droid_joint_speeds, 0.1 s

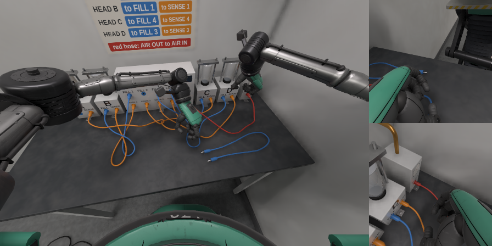R joints 85 47 -81 96 55 -96 132, 574 -239 1007, 26 25 -93, 20 -96 -20, 13, tips 17 27 106, 17 67 107, 7 43 74, -10 41 66, -21 39 60. L joints 87 17 -100 74 127 -83 -68, 385 -1 925, -28 25 -93, 59 81 4, 14, tips 17 -27 106, 17 -67 107, 7 -44 74, -10 -40 66, -21 -39 60. Torso joints 300. Base. Head 0 47. Camera 109 0 1350, 63 0 -78, 0 -100 0

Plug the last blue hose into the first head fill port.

[0.06, 0.39, 0.00, 0.05, -0.01, 0.25, -0.39, 0.87, 0.000, 0.000, 0.000, 0.000, 0.000, 0.000, 0.000, 0.000, 0.000, 0.000, 0.000, 0.000, 0.000, 0.000, 0.000, -0.19, -1.17, -0.09, -1.18, -0.13, -0.69, -0.96, 0.85, 0.000, 0.000, 0.000, 0.000, 0.000, 0.000, 0.000, 0.000, 0.000, 0.000, 0.000, 0.000, 0.000, 0.000, 0.000, -0.004, 0.000, 0.000, 0.00, 0.00, 0.00]
